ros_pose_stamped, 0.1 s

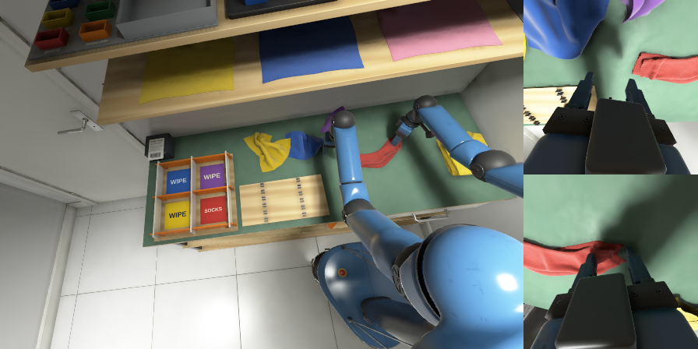R 629 -137 17, -5 5 -100, 64 -77 -7, 56. L 572 189 97, 0 0 -100, -24 -97 0, 60. Base. Camera 112 444 1044, 39 6 -92, -11 -99 -11
right_pose: {position: {x: 0.6291, y: -0.1372, z: 0.0167}, orientation: {x: -0.940, y: -0.340, z: 0.012, w: 0.033}}
right_gripper: {position: 0.0564}
left_pose: {position: {x: 0.5725, y: 0.1892, z: 0.0966}, orientation: {x: 0.993, y: -0.121, z: 0.000, w: 0.001}}
left_gripper: {position: 0.0603}
base: {forward: 0.0000, left: 0.0000, turn_left: 0.000}

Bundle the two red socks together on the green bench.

right_pose: {position: {x: 0.6289, y: -0.1372, z: 0.0138}, orientation: {x: -0.940, y: -0.341, z: 0.013, w: 0.033}}
left_pose: {position: {x: 0.5724, y: 0.1892, z: 0.0965}, orientation: {x: 0.993, y: -0.121, z: -0.001, w: 0.001}}
base: {forward: 0.0000, left: 0.0002, turn_left: 0.000}
